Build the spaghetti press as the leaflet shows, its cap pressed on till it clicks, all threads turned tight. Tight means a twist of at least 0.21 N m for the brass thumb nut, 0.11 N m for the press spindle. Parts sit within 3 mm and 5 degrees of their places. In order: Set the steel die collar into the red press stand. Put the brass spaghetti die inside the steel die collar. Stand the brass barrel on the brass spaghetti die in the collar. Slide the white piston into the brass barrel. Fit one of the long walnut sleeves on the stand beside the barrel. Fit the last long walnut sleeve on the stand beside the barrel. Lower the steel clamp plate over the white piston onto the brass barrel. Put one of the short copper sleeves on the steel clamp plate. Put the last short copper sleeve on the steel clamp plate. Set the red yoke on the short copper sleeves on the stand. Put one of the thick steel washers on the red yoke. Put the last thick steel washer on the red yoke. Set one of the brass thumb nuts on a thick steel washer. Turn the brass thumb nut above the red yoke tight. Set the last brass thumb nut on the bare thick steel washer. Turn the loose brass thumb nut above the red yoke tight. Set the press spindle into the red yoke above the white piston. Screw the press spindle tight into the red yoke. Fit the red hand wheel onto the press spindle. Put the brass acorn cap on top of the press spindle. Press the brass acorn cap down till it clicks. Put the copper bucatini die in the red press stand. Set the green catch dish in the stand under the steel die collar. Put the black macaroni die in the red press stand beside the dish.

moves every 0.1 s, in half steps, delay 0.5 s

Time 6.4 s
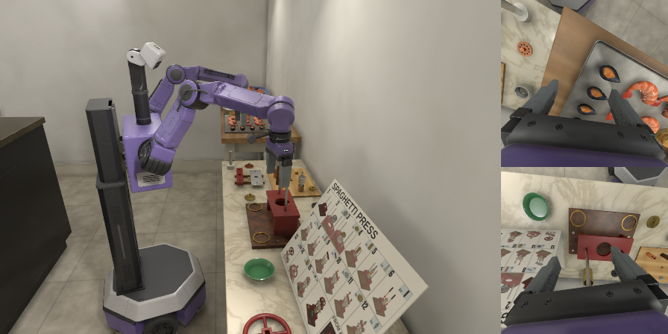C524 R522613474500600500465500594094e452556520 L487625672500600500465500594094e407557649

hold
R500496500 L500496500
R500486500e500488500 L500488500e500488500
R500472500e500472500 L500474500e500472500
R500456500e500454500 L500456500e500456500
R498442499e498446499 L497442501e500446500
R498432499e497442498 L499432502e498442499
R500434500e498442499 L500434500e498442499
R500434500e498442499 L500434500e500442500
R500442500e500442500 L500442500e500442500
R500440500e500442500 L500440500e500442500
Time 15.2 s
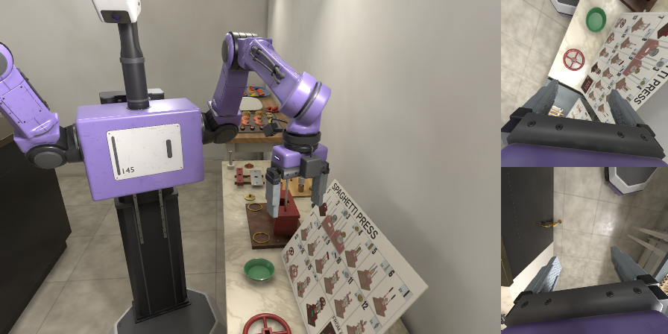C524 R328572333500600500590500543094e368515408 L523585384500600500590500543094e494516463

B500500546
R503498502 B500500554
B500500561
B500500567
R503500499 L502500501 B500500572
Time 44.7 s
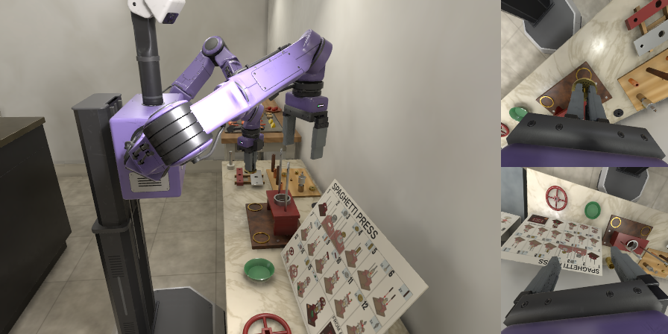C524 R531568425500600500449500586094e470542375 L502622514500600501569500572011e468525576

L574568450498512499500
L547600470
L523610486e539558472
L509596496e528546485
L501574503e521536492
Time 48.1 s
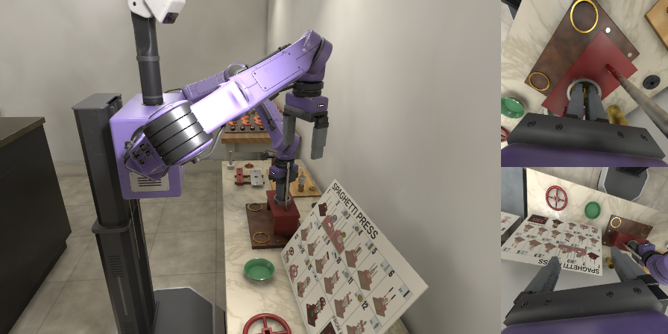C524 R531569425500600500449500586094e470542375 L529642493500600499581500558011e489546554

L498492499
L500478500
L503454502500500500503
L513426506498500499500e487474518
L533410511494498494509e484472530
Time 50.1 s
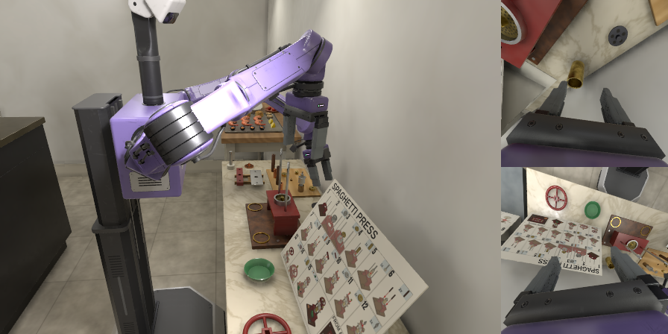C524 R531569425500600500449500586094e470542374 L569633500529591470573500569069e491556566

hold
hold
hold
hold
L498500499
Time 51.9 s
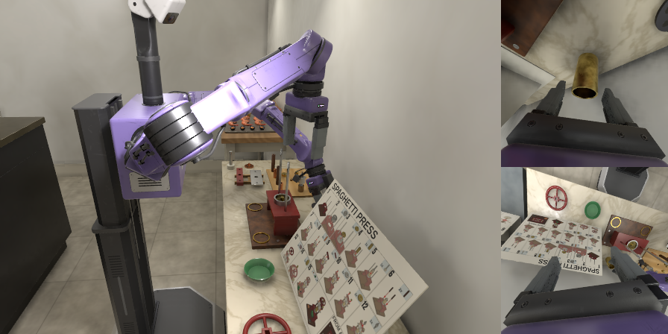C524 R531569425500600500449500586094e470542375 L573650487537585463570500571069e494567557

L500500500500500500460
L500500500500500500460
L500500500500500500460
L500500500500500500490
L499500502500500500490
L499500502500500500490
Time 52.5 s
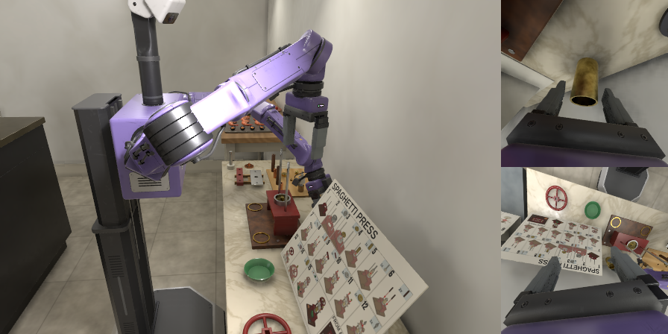C524 R531569425500600500449500586094e470542375 L573653487537585463570500571063e495569556

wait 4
L500484500
L498464499
L500428500
L500396500e490446520
L497370501e487438525
L498358499
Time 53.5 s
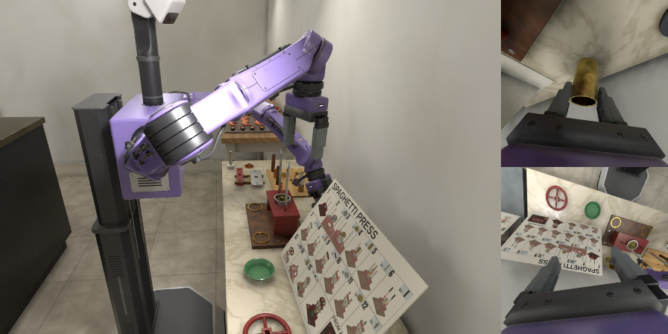C524 R531569425500600500449500586094e470542375 L572652487537585463570500571047e495568556

L498352499
L495352497498498499500
L472366487498486499500
L443386478498472499500
L407420482500456500500e432370476
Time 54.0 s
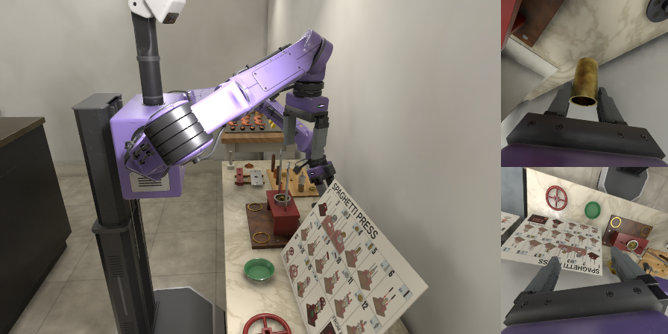C524 R531569425500600500449500586094e470542375 L573631487537585463570500571047e493559560

L381448494500446500500e412360464
L367470513500438500500e393360452
L360484528500436500500
L362502539500430500500
L369524543502430501500e377418406
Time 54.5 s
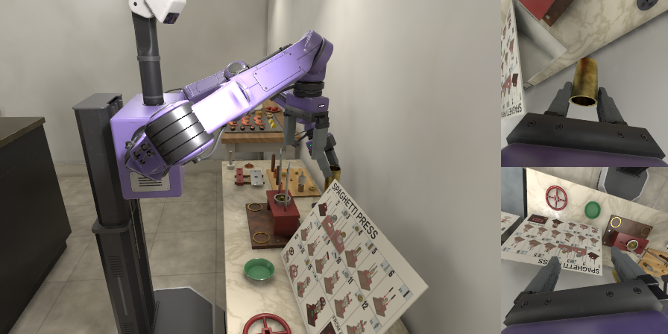C524 R531569425500600500449500586094e470542375 L566610485542585467562500579047e485540559

L391554538502444501500e421456422
L418578529e470490450
L452582517500484500500e509510475
L476570508e526518488
L490544505e526516500
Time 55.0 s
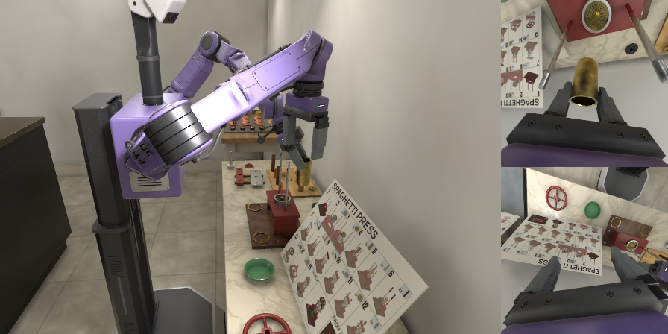C524 R531569425500600500449500586094e470542375 L537608490552585490518500598047e462515546

L493522500e522512507
Le512506507
L498500499
hold
hold
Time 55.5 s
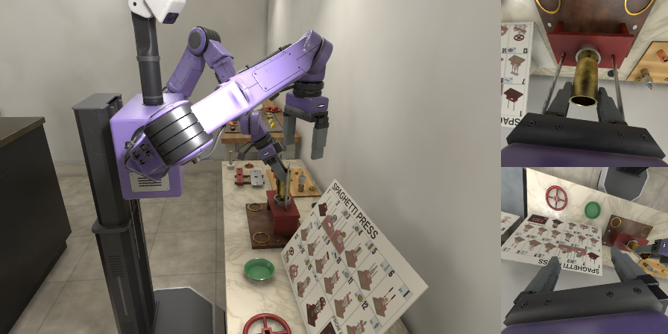C524 R531569425500600500449500586094e470542375 L529621493553585496507500600047e460515540

hold
hold
L497498501
L497502501
L497506501
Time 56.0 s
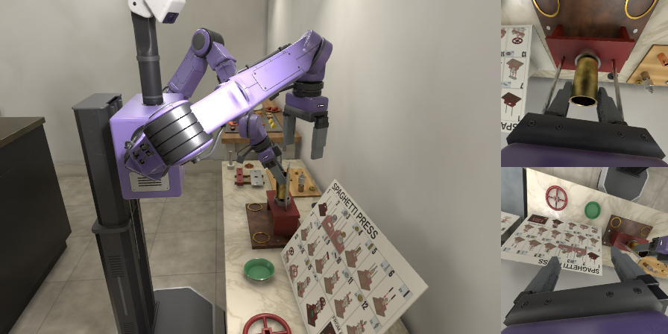C524 R531569425500600500449500586094e470542374 L529622492553585496507500600047e462516541

L497508501
L497510501e510506504
L499510502e514510511
L499510502e519512514
L500510500
L497512501
L497512501
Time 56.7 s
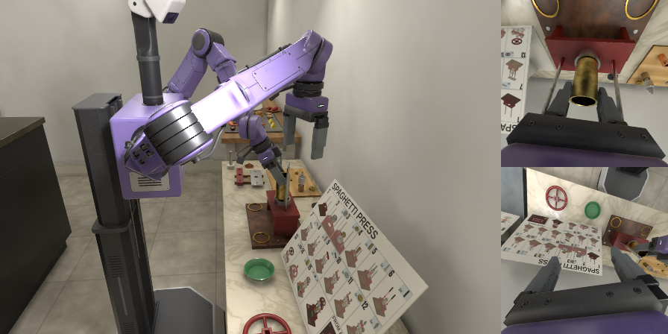C524 R531569425500600500449500586094e470542374 L529623492553585496507500600047e462516540

L497510501
hold
hold
hold
L500502500500500500510
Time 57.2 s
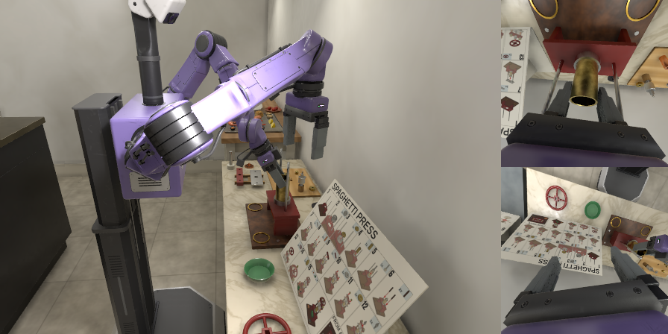C524 R531569425500600500449500586094e470542375 L529626493553585496507500600047e465518541

hold
hold
L500500500
L500496500
L499484502
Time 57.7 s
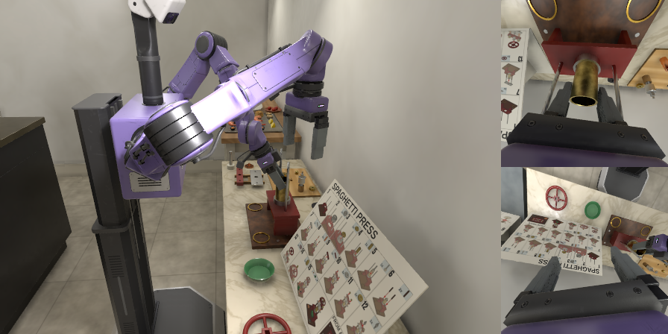C524 R531569425500600500449500586094e470542374 L529627493553585496507500600047e465518540

L499464502
L497434501
L493408500e475476562
L473392497501502503500
L446394497501506506500
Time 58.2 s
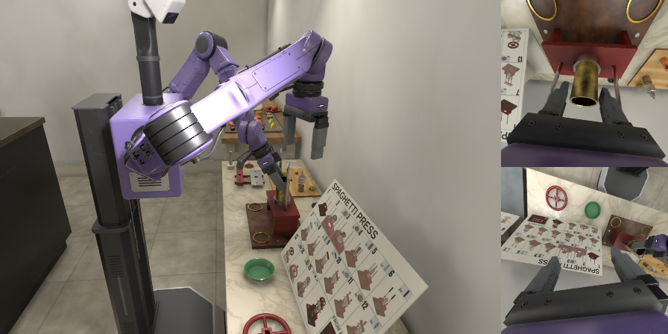C524 R531569425500600500449500586094e470542374 L529626492553585496507500600057e465518540

L409418495504510509500e450472565
L385448499504512512497e463482571
L383482526507514516500e476496584
L401508561507516519500e484508601
L437526600507516519500e489520616
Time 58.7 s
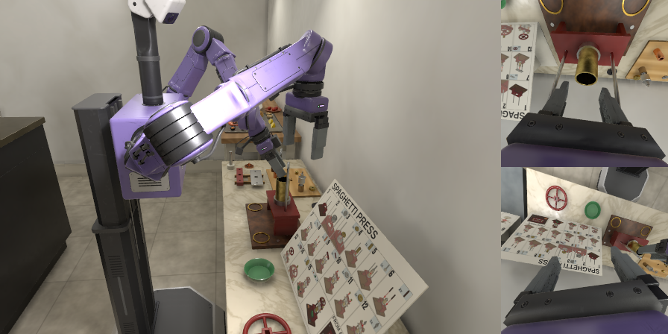C524 R531569425500600500449500586094e470542375 L526610492552585496508500600057e459513551

L470536623506516518497e491534627
L494540633506514518500e491546631
L504542637505514515500e487556631
L508542637507514516500e478564625
L507542639506512513500e470570620
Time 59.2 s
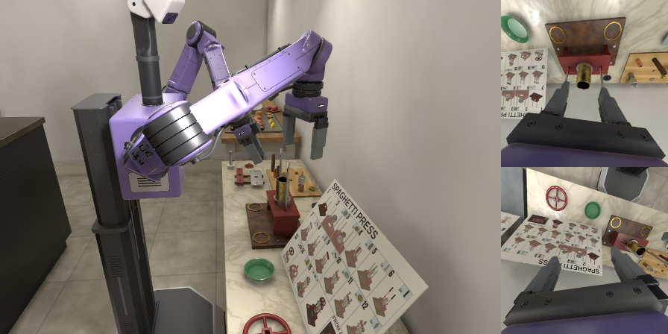C524 R531569425500600500449500586094e470542375 L506605499544590494518498598054e453512568

L505542640508512514500e459576614
L499544641508512514496e449582607
L492544641507512516500e439588601
L483542640507514516500e426598595
L471542637507514516500e415626598
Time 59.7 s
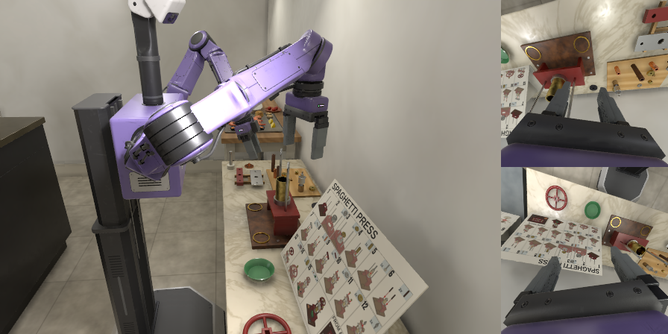C524 R531569425500600500449500586094e470542374 L506612525534594493528497596051e450523593

L463540635508514514500e407670595
L453542631508512514500e400708581
L447542630508512514496e393732551
L440542630508512514500e391722516
L437540628508512514497e393692487
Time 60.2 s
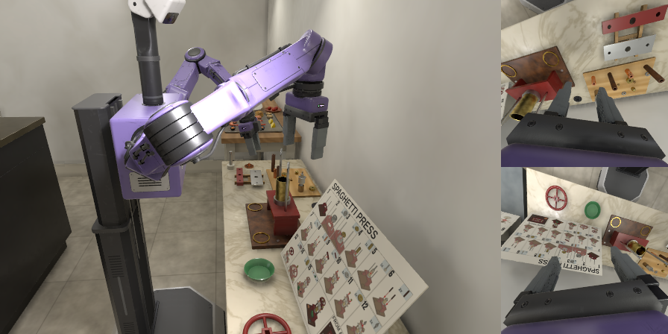C524 R531569425500600500449500586094e470542375 L505620552524597494537497593047e437541614

L434540628507512516500
L433540633508512517500
L434540631508512517500
L436538630509512515497
L439536624508512514500e442552461
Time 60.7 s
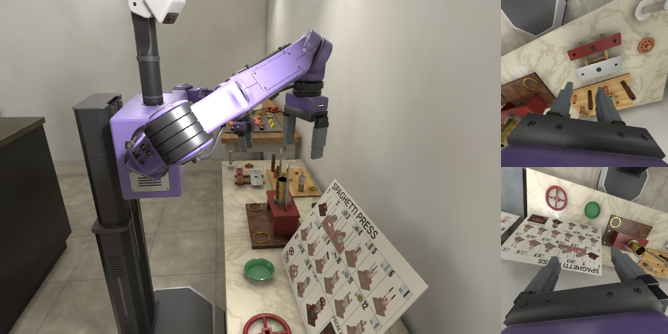C524 R531568425500600500449500586094e470542374 L495627577515599495546498589043e416584624

L442536615508510514500e453544466
L455536587505508510500
L469538556
L484528530504502505500
L494518513
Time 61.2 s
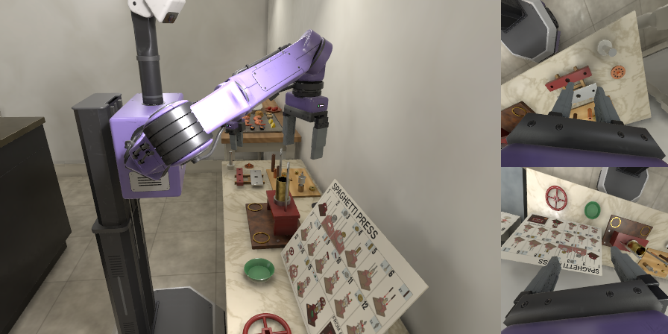C524 R531569425500600500449500586094e470542374 L483634602505600498553499585040e400602616

hold
hold
L499500502500500500500
hold
hold
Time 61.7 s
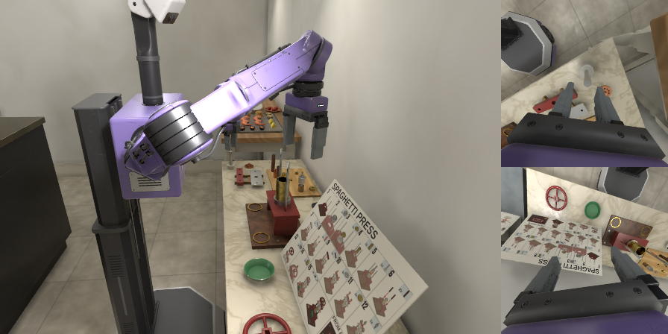C524 R531568425500600500449500586094e470542375 L477641614500600500556500583040e395608612

hold
hold
L498510503
L496520507
L497534508
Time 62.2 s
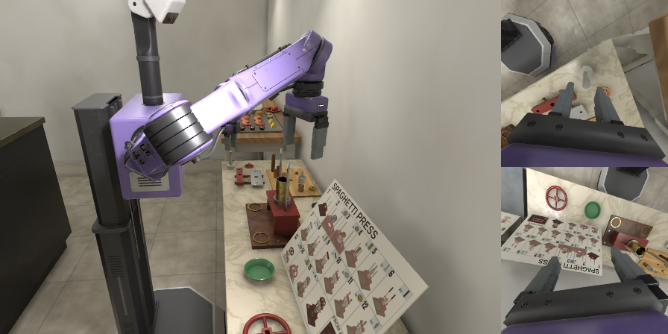C524 R531569425500600500449500586094e470542374 L476641614500600500556500583040e395608612

L497542508
L500542504e498532480
L499536502
L500524500
L500514500
L500506500
hold
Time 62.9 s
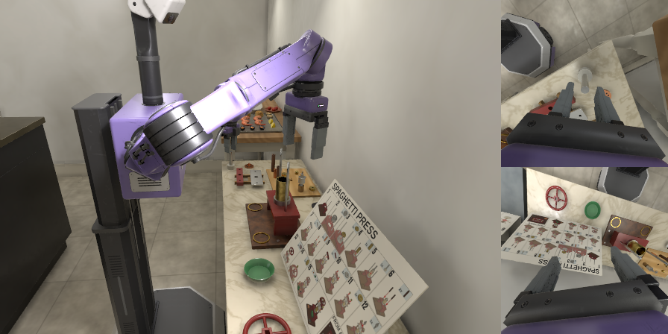C524 R531568425500600500449500586094e470542374 L476646615500600500556500583040e395611609

hold
L500500500500500500460
hold
hold
hold
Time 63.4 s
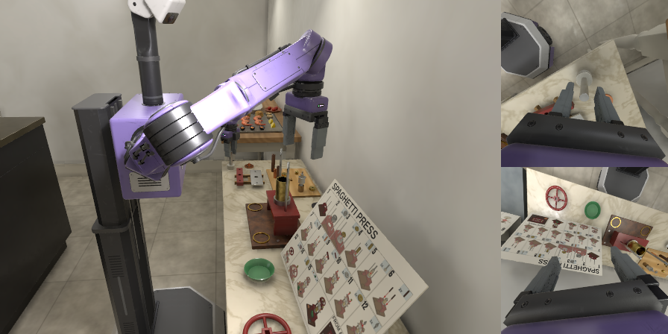C524 R531569425500600500449500586094e470542375 L476650615500600500557500582040e395614608

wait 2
L500484500
L500466496
L504438482
L508420460e514444537
L517418428e525436544
L523428399e540432546
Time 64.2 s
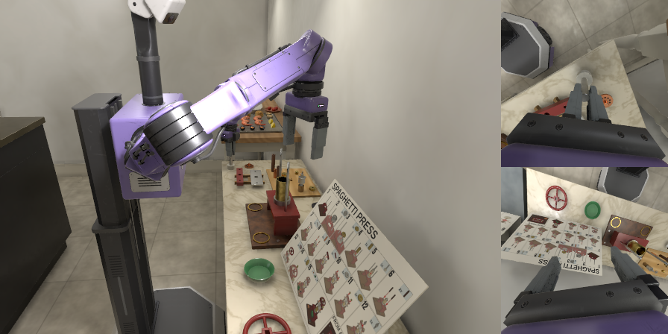C524 R531569425500600500449500586094e470542375 L476650615500600500557500583015e395614608

L528440380e550428548
L528446372
L530448370
L531450368
L531450368
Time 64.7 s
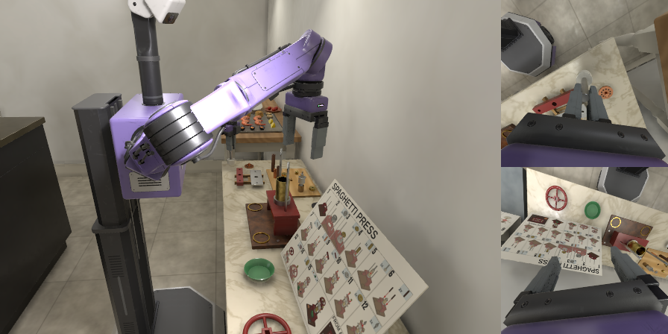C524 R531568425500600500449500586094e470542375 L478638609500600500556500583015e398604615

L531450368
L531450368
L529450367
L531450368
L531450368
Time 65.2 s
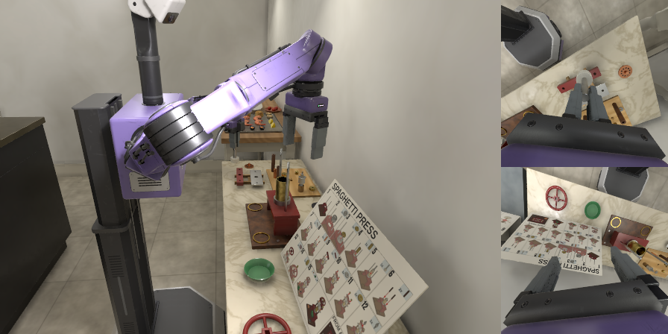C524 R531568425500600500449500586094e470542375 L484626582500600501557500582015e413584624

L532450366
L532450366
L532448366e596406407
L532448366e588422401
L532448366e581434397
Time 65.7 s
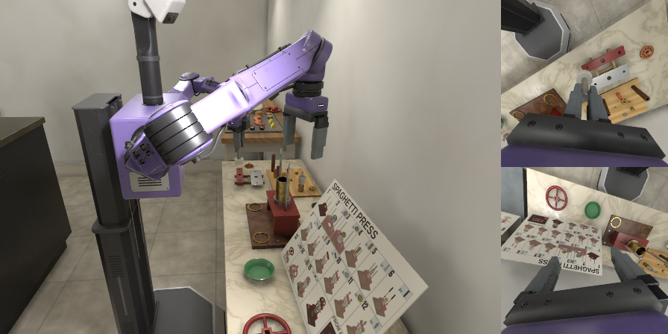C524 R531569425500600500449500586094e470542375 L490617556500600501556499583015e437554620

L532448366e572440392
L533448368e566448388
L538450368e559458386
L552458375e558472385
L572466385e558488388
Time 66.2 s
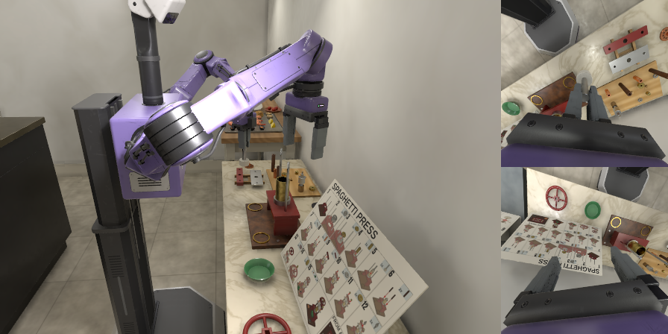C524 R531569425500600500449500586094e470542375 L495608533499600501557499582015e456535602

L597478405e560506396
L616490424e561522406
L620500443e556532417
L614508458e549536429
L586516471
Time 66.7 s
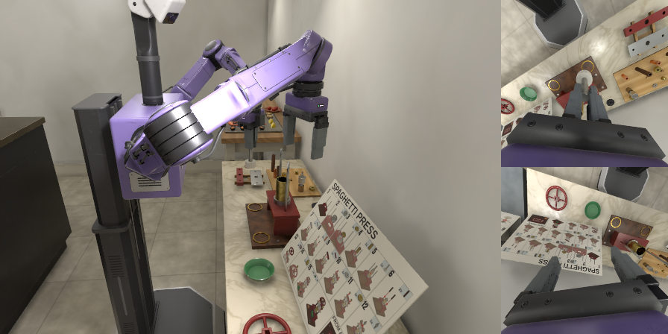C524 R531569425500600500449500586094e470542375 L503599508499600501557500582015e469527579

L557520484
L530518493
L514512500
L506504501
hold
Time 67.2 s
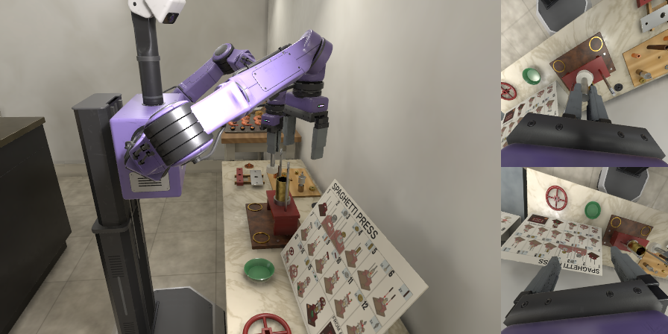C524 R531569425500600500449500586094e470542375 L523598494499600500557500582015e480532563

hold
hold
hold
L501502503
L501506503
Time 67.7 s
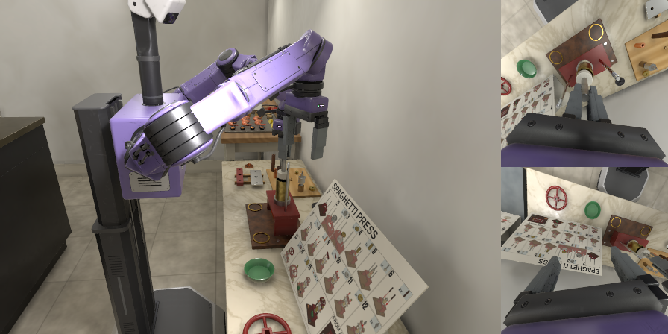C524 R531569425500600500449500586094e470542375 L529601492500600500557500582015e481534561

L501510503
L499512502
L499512502
L499512502
L500510500
hold
L500504500
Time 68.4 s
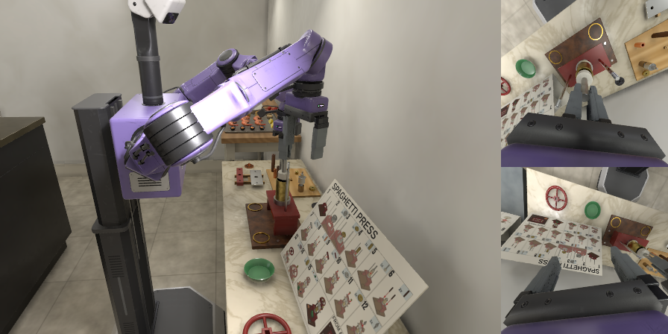C524 R531569425500600500449500586094e470542375 L529602493500600500557500582015e482535561

hold
hold
hold
L500510500
L500522500
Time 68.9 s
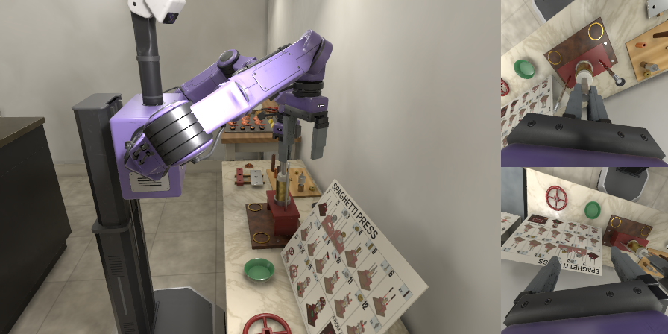C524 R531569425500600500449500586094e470542375 L529604493500600500556500583015e482535561

L500540500501500498500
L500554500e515522502
L500562500
L500566500
L500558500
L500544500
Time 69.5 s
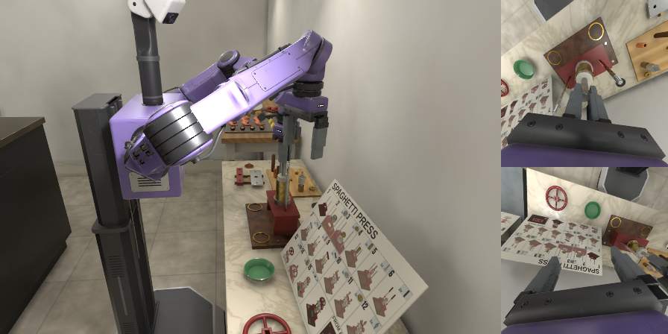C524 R531569425500600500449500586094e470542375 L529606493500600500557500582015e483536561

L498526499
L498514499
hold
hold
hold
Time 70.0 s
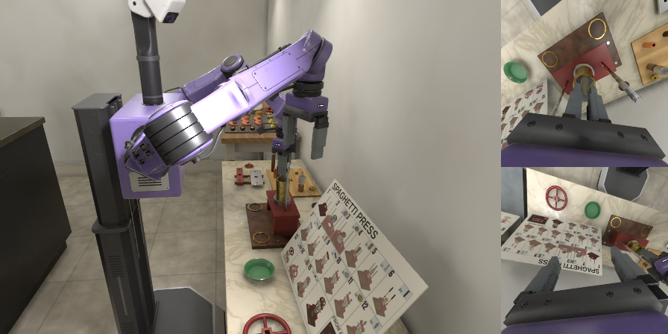C524 R531569425500600500449500586094e470542374 L529618493500600500556499583015e486541561

hold
hold
hold
hold
hold
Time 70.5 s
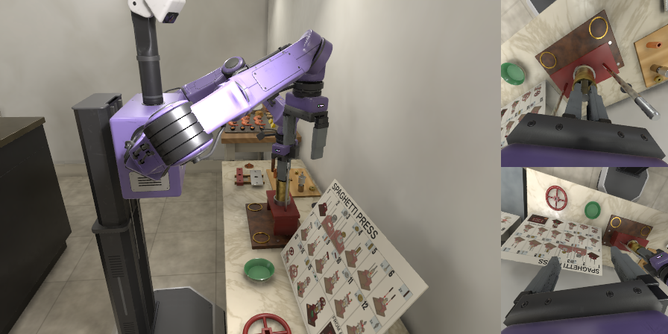C524 R531569425500600500449500586094e470542374 L529621492501600501556499583015e486541560

L498498499
hold
hold
hold
L498500499499500502511
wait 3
L499498502
L499484502
L497466501
L489440503e484476511
L476422508501502498500e475466517
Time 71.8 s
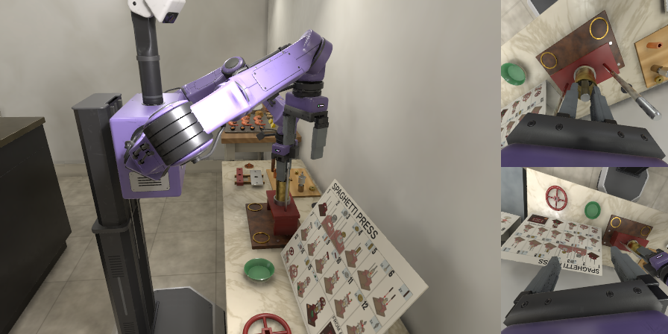C524 R531569425500600500449500586094e470542374 L529621492500600500557500582026e486541560

L444426522505510503500e468458529
L412442535510518506504e462456538
L389468549514526511500
L387488564516530512500
L417510587519532514500
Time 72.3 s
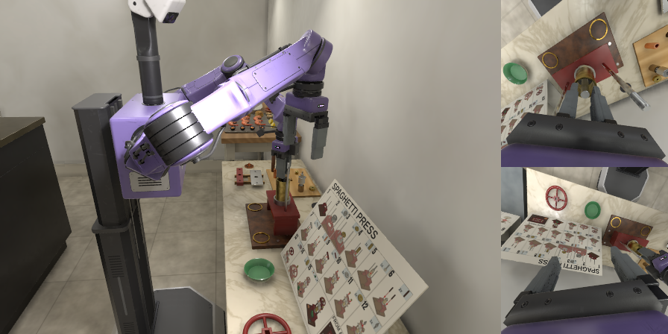C524 R531569425500600500449500586094e470542374 L527614493500600500557500582026e484538561

L455528606519532514503e484508563
L498542619519532514500e497528562
L528552621518530513500e505542560
L545554620516528512500e508546552
L551556619516526512503e508546547
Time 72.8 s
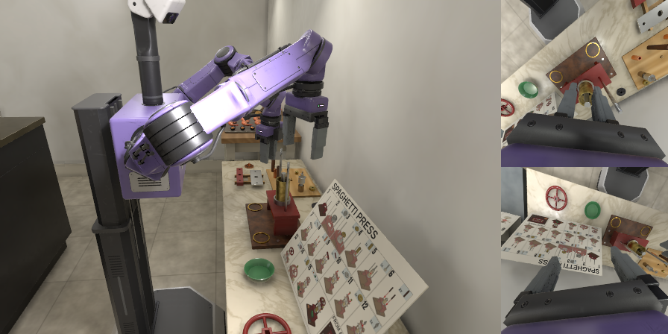C524 R530569425500600500449500586094e470542374 L509606502496600509569497572030e476531571

L552554620514526511500e507546545
L552554620515526510500e505546541
L555554619515526510500e504546538
L555554619515526510503e505548534
L555554619515526510500e506548532
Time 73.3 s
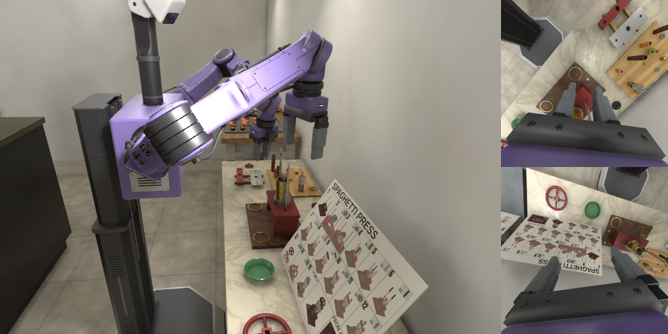C524 R531569425500600500449500586094e470542375 L512614523491598520581496558036e476538582

L553552618515526510500e504550531
L552550613515526510500
L547548602514524508500
L535546576510518506500
L522542547
